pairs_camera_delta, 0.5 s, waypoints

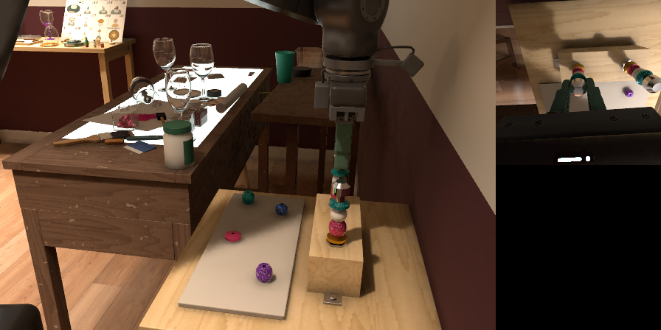R 143 -12 707, 1 93 38, -15 37 -92, 24. Camera 1204, 0 -92 -38

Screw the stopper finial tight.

position x=+0 y=+0 z=+0 rotation rx=+0.9 ry=+59.4 rz=+24.4 grip=-14
